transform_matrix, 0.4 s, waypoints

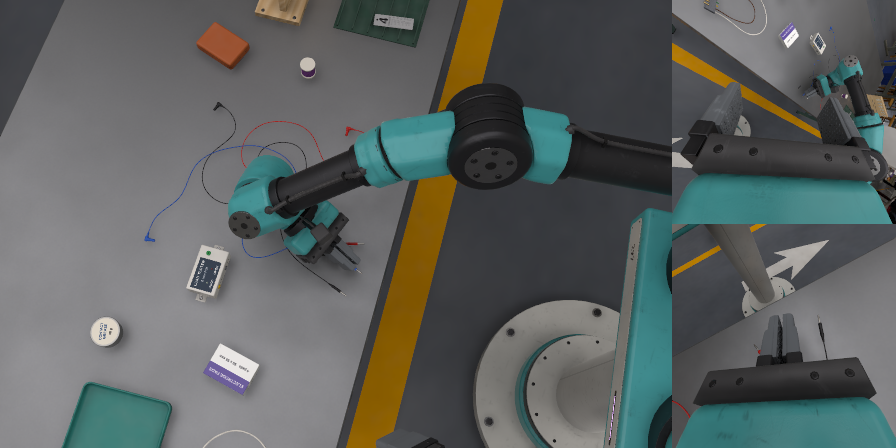R 631 -22 31, -81 35 -47, 40 92 0, 3. L 494 299 336, 65 -16 -74, 33 -82 47, 94. Camera 561 290 1210, 8 -30 -95, -97 -24 -1
right matrix: -0.430 0.398 -0.810 0.631 0.191 0.917 0.349 -0.022 0.882 -0.005 -0.471 0.031; gripper: 0.003
left matrix: 0.681 0.330 0.653 0.494 0.552 -0.818 -0.162 0.299 0.481 0.472 -0.739 0.336; gripper: 0.094

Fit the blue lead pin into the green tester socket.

right matrix: -0.730 0.110 -0.675 0.680 -0.065 0.971 0.229 -0.018 0.681 0.211 -0.702 0.093; gripper: 0.000
left matrix: 0.681 0.330 0.654 0.494 0.552 -0.818 -0.162 0.299 0.481 0.472 -0.739 0.336
